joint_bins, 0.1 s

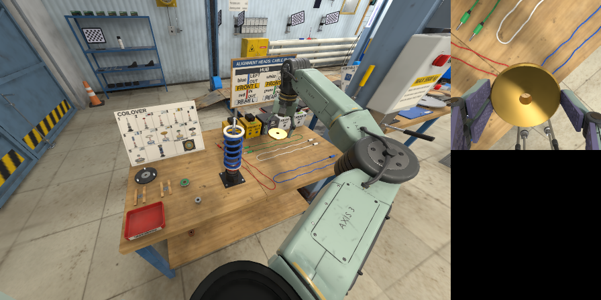R joints 39 105 -80 68 -79 104 -138, 831 -34 253, 0 0 -100, -16 -99 0, 83. Torso joints 606. Base. Head 17 41. Camera 237 25 624, 72 22 -66, 30 -96 0

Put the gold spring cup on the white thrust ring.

126 134 132 129 133 133 133 147 128 128 128 128 128 128
